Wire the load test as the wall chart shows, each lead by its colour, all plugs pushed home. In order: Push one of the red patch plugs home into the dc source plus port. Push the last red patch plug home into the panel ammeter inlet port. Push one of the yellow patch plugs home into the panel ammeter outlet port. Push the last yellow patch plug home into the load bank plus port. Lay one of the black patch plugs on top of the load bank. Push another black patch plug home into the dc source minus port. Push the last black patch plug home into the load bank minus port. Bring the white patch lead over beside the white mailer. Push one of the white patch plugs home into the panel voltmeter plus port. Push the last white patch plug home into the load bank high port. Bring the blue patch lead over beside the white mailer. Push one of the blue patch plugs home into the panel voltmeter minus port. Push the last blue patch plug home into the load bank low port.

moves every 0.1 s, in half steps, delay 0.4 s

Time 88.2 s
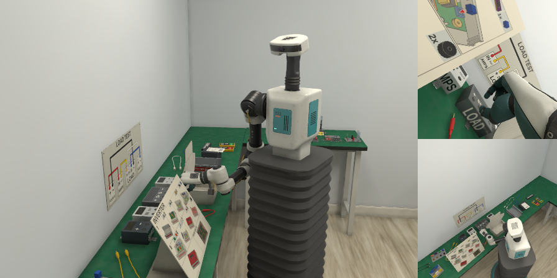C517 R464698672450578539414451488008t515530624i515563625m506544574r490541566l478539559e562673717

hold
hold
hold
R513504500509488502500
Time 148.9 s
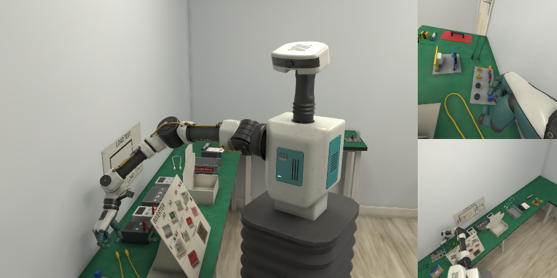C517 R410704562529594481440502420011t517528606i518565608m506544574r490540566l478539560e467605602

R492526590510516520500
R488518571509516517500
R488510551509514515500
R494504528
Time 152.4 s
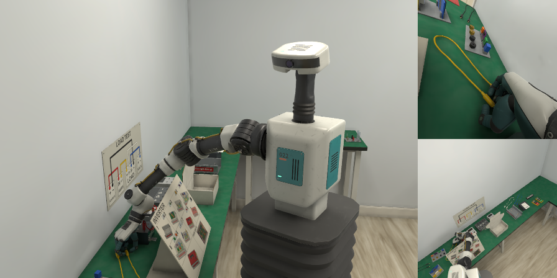C517 R414732592502599488429493430011t517528606i518565607m506544574r490540566l478539560e480626610

hold
R502498497
hold
Rt500505500i500496501
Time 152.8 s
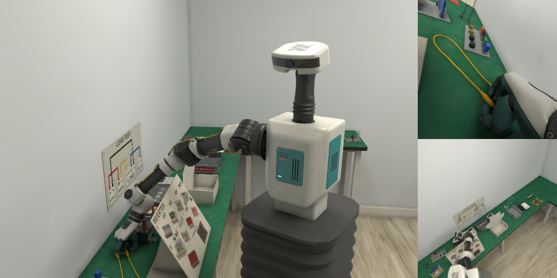C517 R414732593502599488429493430011t517528606i518565607m506544574r490540566l478539560e480626610

hold
Ri500495500
Rt500502500i501494500
Rt500502500i500500499
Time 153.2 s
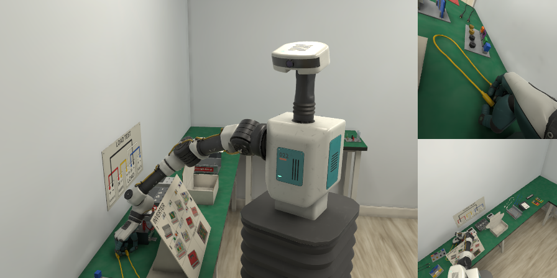C517 R414733593501599488429493430011t517528606i518565607m506544574r490540566l478539560e481626610

Rt500499500i500499500
Rt500500499i500497499m500500499r500500499l501500499
R501498498t501501498i501495498m500500497r500500497l501500497
hold
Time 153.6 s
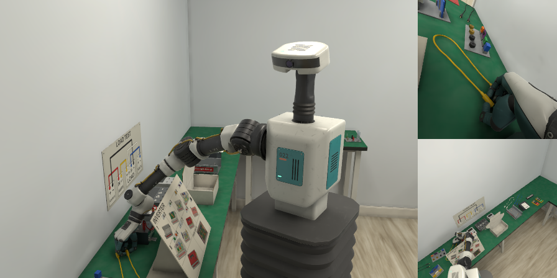C517 R414733593502599488429493430003t517533606i518560608m506544574r490540566l478539560e481627610

Rt501503499i501496499m500500497r500500497l501500497
R504496498t500503500m500500497r500500497l500500498
Rm500500497r500500497l500500498
R504498498i500496498m500500497r500500497l500500498
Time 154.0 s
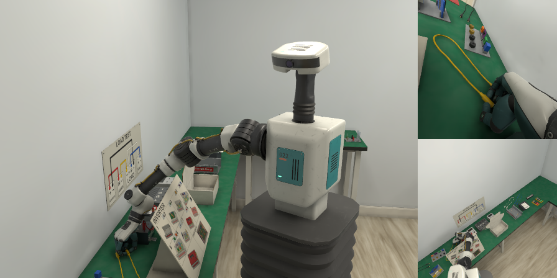C517 R414733593502599488429493430003t517533606i518558608m506544573r490540565l479539558e481627610

Rm500500497r500501498l500501498
hold
Rt500502499m500500497r500501499l500501499
hold
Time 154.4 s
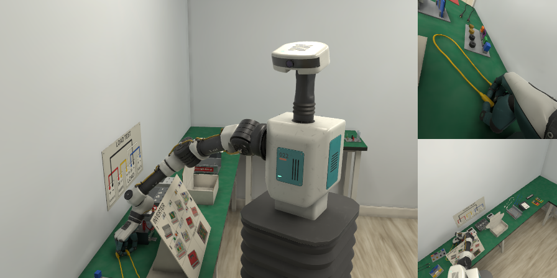C517 R414733593502599488429493430002t518534606i519557608m506544569r490540561l479539555e481627610

Rm500501499r499501499l500501499
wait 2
R502490497
R502486497
R502480497
R502478497
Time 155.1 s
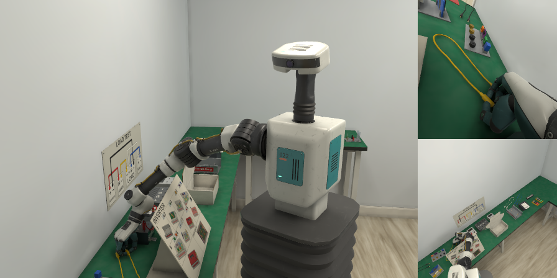C517 R414733593502599488429493430002t518534606i518557608m506544565r490541558l478541553e481627610

R502482497t500503499i501496499r500501499
hold
hold
hold
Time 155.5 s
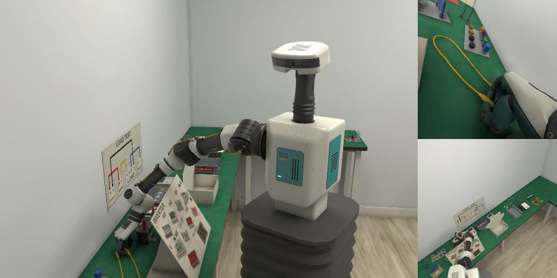C517 R414732593502599488429493430001t518534606i519557607m506545565r490542558l478541552e480625610

hold
hold
hold
hold
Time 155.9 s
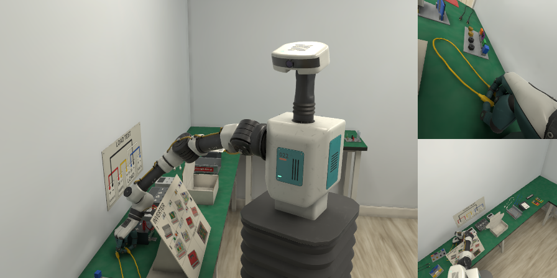C517 R414730593501599488429493430001t517534606i519556608m506545565r490542557l478541552e479623611

hold
R502470497500496490500t501508497i501492496r500500501
R498446496501488478500t501513494i502487492
R492434484512480469500t502515492i503486491m500500499r500500499
R488440473523476467500t503515492i503485491l500500499
R484448462532476474500t503515492r500501498
R486460459538478484500m500500499
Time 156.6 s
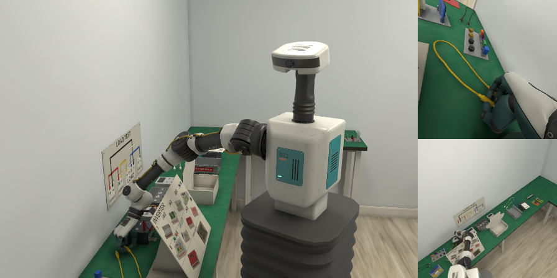C517 R414727593506599488430496429000t517535606i519556608m506545565r490542558l478541552e478621610

R487464457540480491500
R488460460542482497500
R488456460543484503500
R486450459545486510500
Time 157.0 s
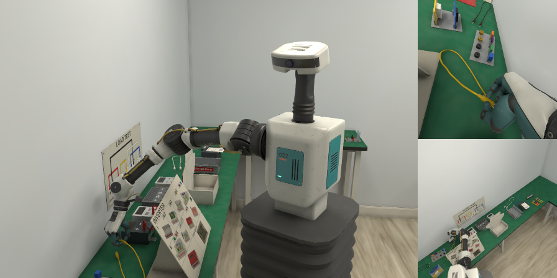C517 R411717588526596507444521420000t517535606i519555608m507545564r490543556l478542551e471613606

R486442459547488514500
R485428461549490522500
R485418463548492529500e501518496
R486408466549494535500e507524500
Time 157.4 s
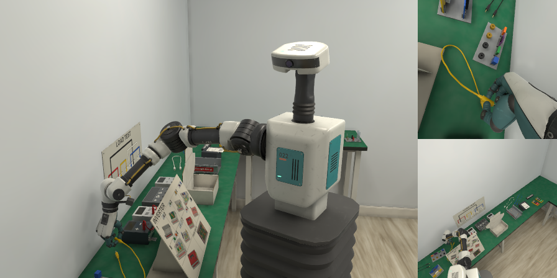C517 R408709581525589538454546424000t517535606i519555608m507545563r490543556l478542551e468609604

R488402470544498539500e510542500
R489396479541498542500e508532499
R491390483537498544500e510538497
R493386487535498547500e509540495
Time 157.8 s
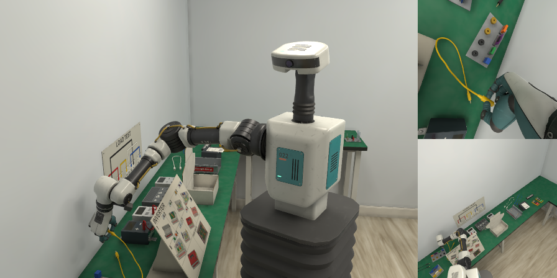C517 R404694574508573567450561439000t517535606i519555608m507545563r490543556l478542551e468609603

R493384490532500547500e512540491
R496388492527500544500e505540491
R496390492524500541500e503538487
R498396493522500537500e503532487
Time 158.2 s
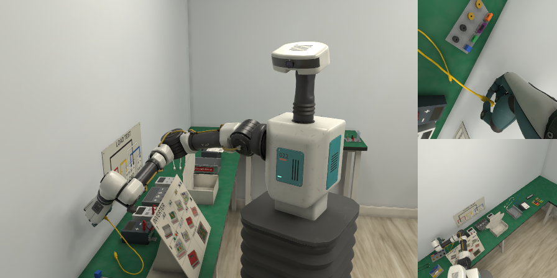C517 R400672570488552585432558455000t517535606i519555608m507545563r490543556l478542551e469615602

R498406496519500535500e500524487
R498412496517500533500e500516490
R498418496515500529500e497510490
R501422496515500527500
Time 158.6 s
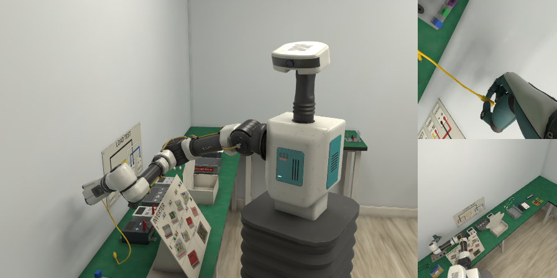C517 R398651568476533591418543463000t517535606i519555608m507545563r490543556l478542551e470623600

R499428494512500524500
R499432494510500523500
R499432494509500525500
R499434494509500522500
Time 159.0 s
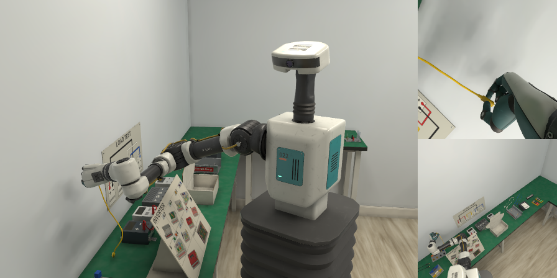C517 R397631567470515594409524467000t517535606i519555608m507545563r490543556l478542551e470626598

R499434494509500522500
R500434493509500522500
R500432493509500522500
R500434493507500520500
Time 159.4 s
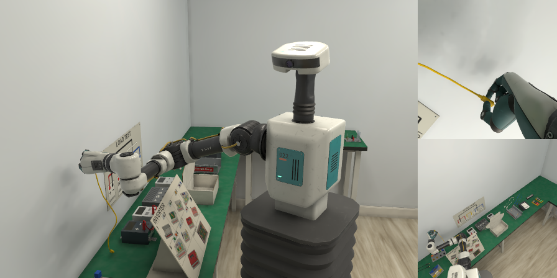C517 R397616567468503595406510468000t517535606i519555608m507545563r490543556l478542551e469625597

R500432493507500520500
R501434496507500520500
R501434496507500520500
R501432496508498519500
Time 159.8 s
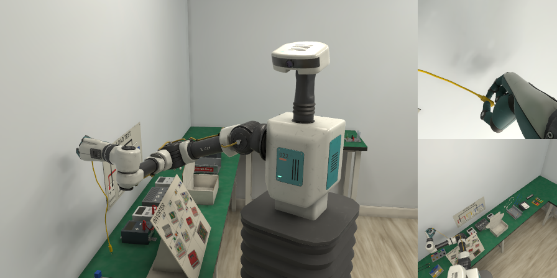C517 R397605566468495595405499468000t517535606i519555608m507545563r490543556l478542551e467625595

R501434496507498518500
R502428497507498520500
R502428497507498520500e494472501
R502428497508498519500e495460504
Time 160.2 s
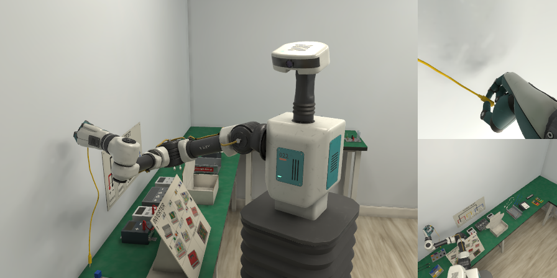C517 R396590566470486594406486468000t517535606i519555608m507545563r490543556l478542551e466622594

R502432497507498518500e496466502
R504444495506498515500t503515492i504485489e498470503
R504472495e500488500
hold
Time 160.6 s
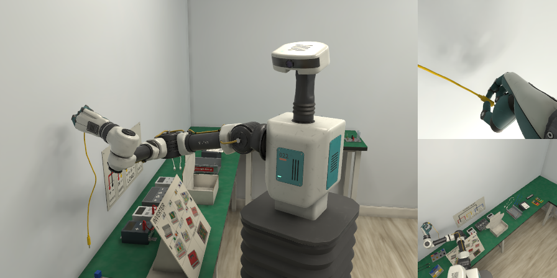C517 R396577566471478593409476466000t517535606i519555608m507545563r490543556l478542551e464614595

R501496496
hold
hold
B499500500
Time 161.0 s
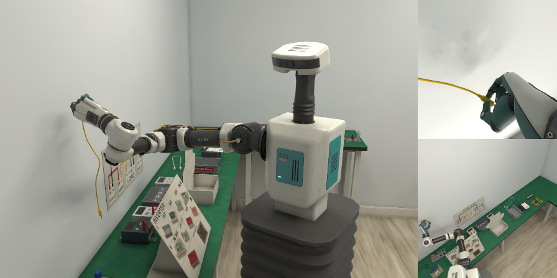C517 R397567566473472592412469464000t518535606i519555608m507545563r490543556l478542551e463609596

B495499502
B489499504
B484499505
B479498506
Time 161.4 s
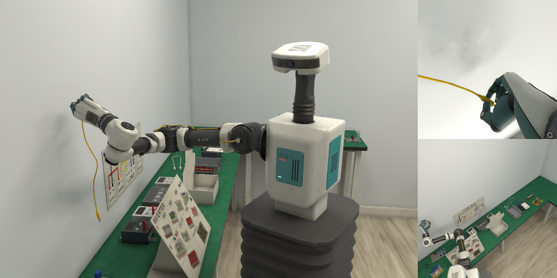C517 R397567566473472592412469464000t518535606i519555608m507545563r490543556l478542551e463609596

B474497508
B468496510
B464496511
B460496512
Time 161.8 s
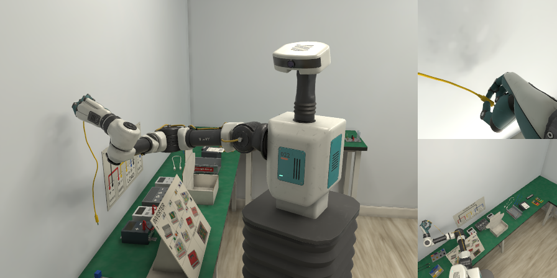C517 R399567567472472592412469463000t518535606i519555608m507545563r490543556l478542551e465609598

R504496501 B455495514
B451494516
B448494517
B444494517
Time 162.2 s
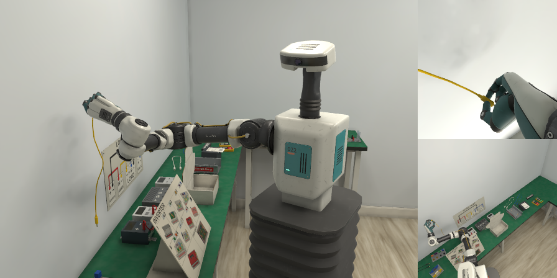C517 R405567575469472591413469461000t518535606i519555608m507545563r490543556l478542551e470609607

B440493518
B438493519
B435493520
B433492521
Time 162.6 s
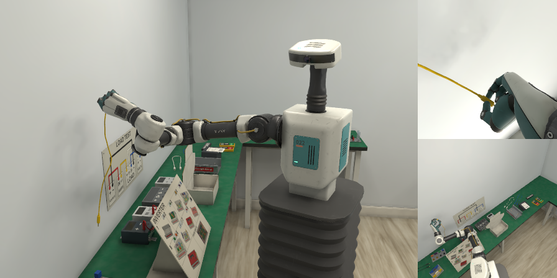C517 R414567585465472589415469457000t518535606i519555608m507545563r490543556l478542551e477610620

R502496497500500500500 B430491522
B429491523
B427492523
B428492522
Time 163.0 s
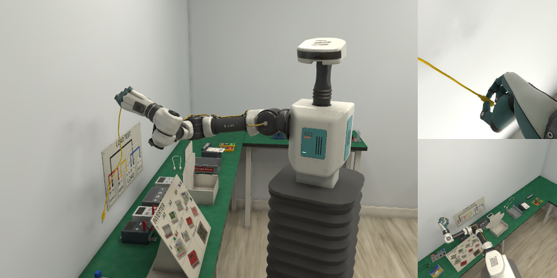C517 R425567600459472587418469452000t518535606i519555608m507545563r490543556l478542551e485610638

B426491523
B426491523
B428491523
B429491523
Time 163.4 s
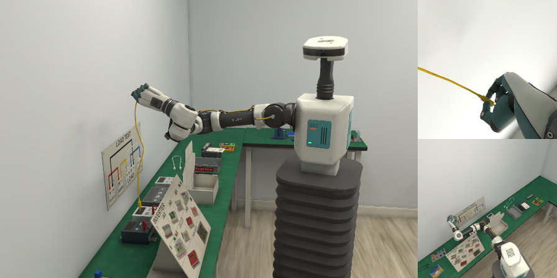C517 R436567618454472584421469446000t518535606i519555608m507545563r490543556l478542551e494610658

B429491523
B431492521
B431492521
B434493521
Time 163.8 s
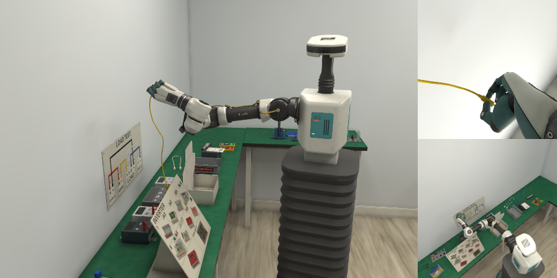C517 R446567636448472581426469441000t518535606i519555608m507545563r490543556l478542551e501610681

B437493520
B440493518
B443493517
B447494517
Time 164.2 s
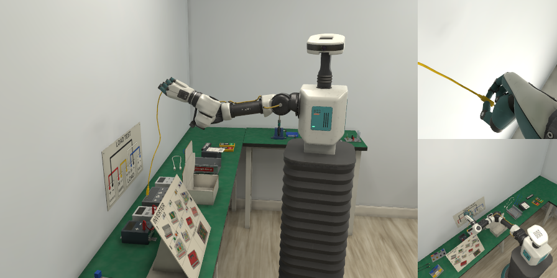C517 R455567653443472577430469436000t518535606i519555608m507545563r490543556l478542551e506610702

B451495516
B455495514
B459495513
B463496512
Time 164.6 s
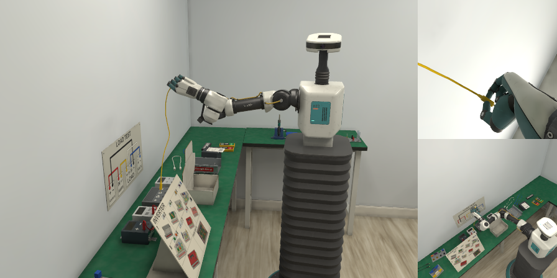C517 R461567670438472574433469432000t518535606i519555608m507545563r490543556l478542551e509610721

B468497510
B474497508
B478498507
B484499505
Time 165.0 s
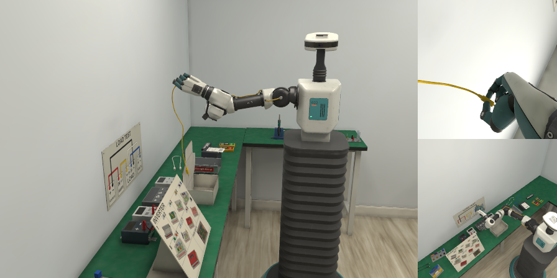C517 R465567681435472571436469430000t518535606i519555608m507545563r490543556l478542551e511610735

B489499503
B494499502
hold
hold
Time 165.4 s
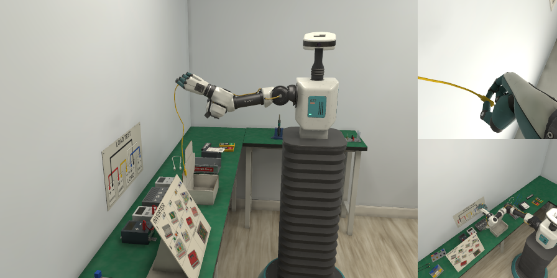C517 R467567688434472569438469428000t518535606i519555608m507545563r490543556l478542551e512610744

hold
hold
hold
hold
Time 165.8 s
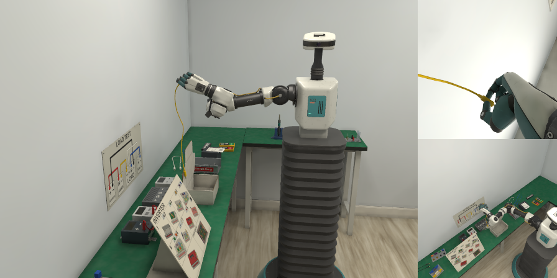C517 R467567689433472569438469428000t518535606i519555608m507545563r490543556l478542551e512610747

Rt503514493
hold
hold
hold
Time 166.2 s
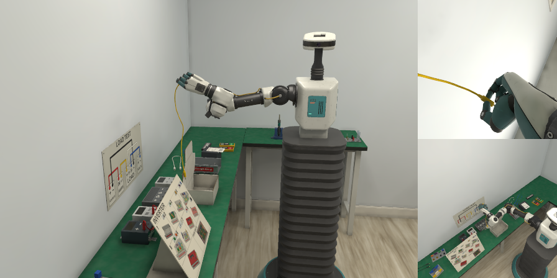C517 R467567689433472569438469428000t518535606i519555608m507545563r490543556l478542551e512610746

hold
hold
hold
hold
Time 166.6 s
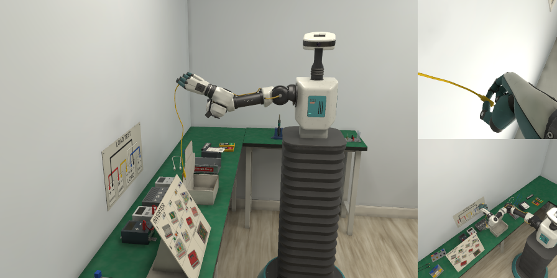C517 R467567689433472569438469428000t518535606i519555608m507545563r490543556l478542551e512610746

hold
hold
hold
hold
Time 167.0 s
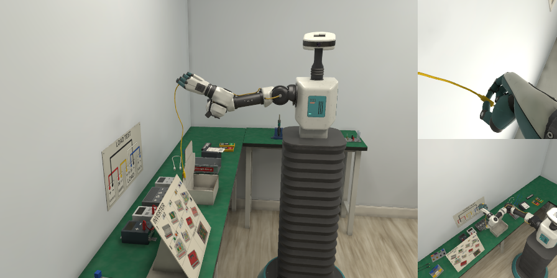C517 R467567689433472569438469428000t518535606i519555608m507545563r490543556l478542551e512610746

hold
hold
hold
hold
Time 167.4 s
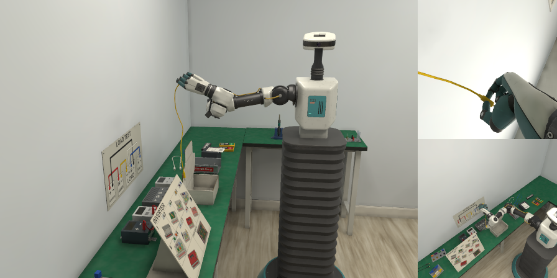C517 R467567689433472569438469428000t518535606i519555608m507545563r490543556l478542551e512610746

hold
hold
hold
hold
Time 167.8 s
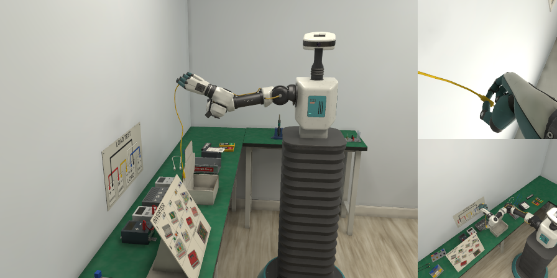C517 R467567689433472569438469428000t518535606i519555608m507545563r490543556l478542551e512610746

hold
hold
hold
hold
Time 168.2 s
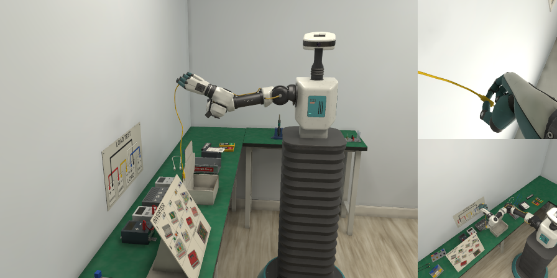C517 R467567689433472569438469428000t518535606i519555608m507545563r490543556l478542551e512610746

hold
hold
hold
hold
hold
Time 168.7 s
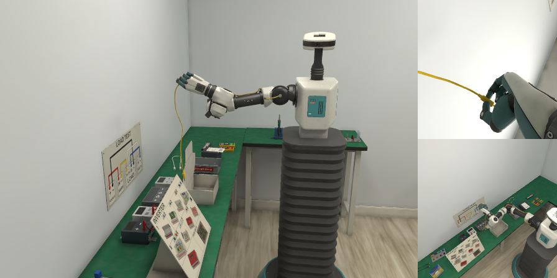C517 R467567689433472569438469428000t518535606i519555608m507545563r490543556l478542551e512610746

hold
hold
hold
hold
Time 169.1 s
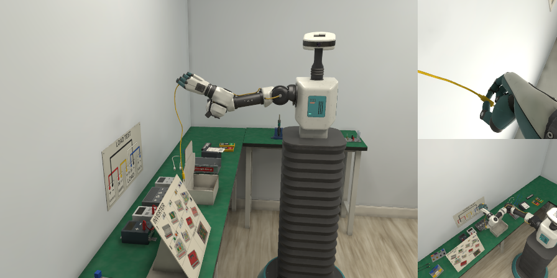C517 R467567689433472569438469428000t518535606i519555608m507545563r490543556l478542551e512610746

hold
hold
hold
hold
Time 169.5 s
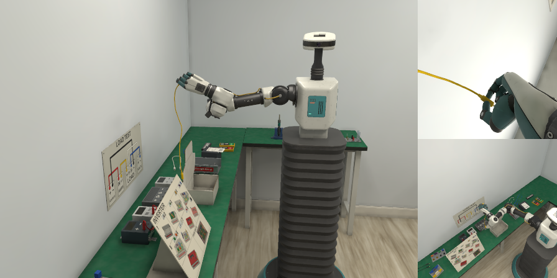C517 R467567689433472569438469428000t518535606i519555608m507545563r490543556l478542551e512610746

hold
hold
hold
hold
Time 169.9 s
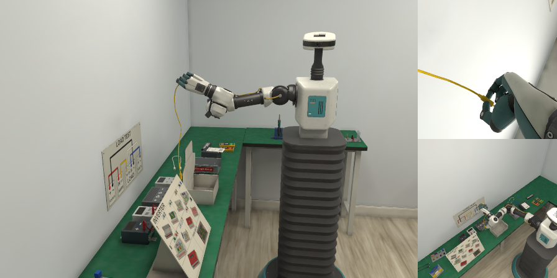C517 R467567689433472569438469428000t518535606i519555608m507545563r490543556l478542551e512610746

hold
hold
hold
hold
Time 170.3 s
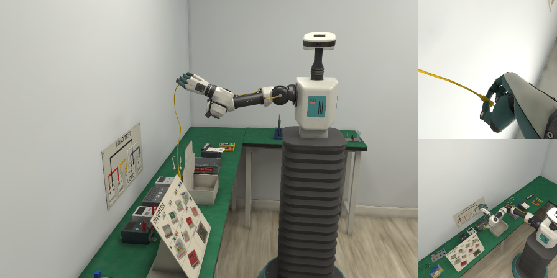C517 R467567689433472569438469428000t518535606i519555608m507545563r490543556l478542551e512610746

Rt501514493i504485488
hold
hold
hold
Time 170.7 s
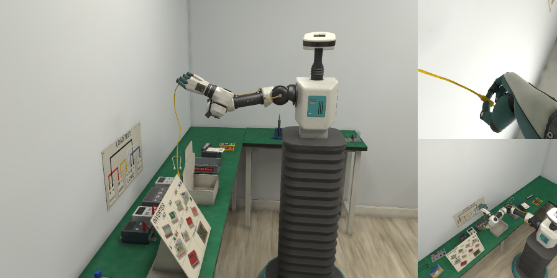C517 R467567689433472569438469428000t518535606i519555608m507545563r490543556l478542551e512610746

hold
hold
hold
hold
